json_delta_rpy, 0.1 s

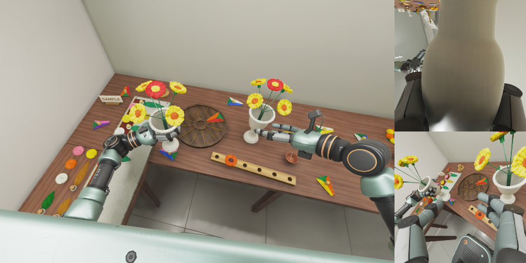R 465 -171 341, 55 67 -51, 49 -74 -46, 65, tips 0 -42 146, 12 40 146, -12 41 146. L 526 137 252, 48 -86 15, 87 49 5, 42, tips 0 34 143, 12 -22 143, -12 -28 145. Base. Camera 124 8 823, 54 6 -84, 12 -99 0

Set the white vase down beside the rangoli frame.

{"right": {"position": {"x": -0.3, "y": -0.3, "z": 0.1}}, "left": {"position": {"x": -0.3, "y": -0.3, "z": 0.2}, "grip": 0.22}, "base": {"forward": 0.2, "left": 0.4, "turn_left": -3.0}}
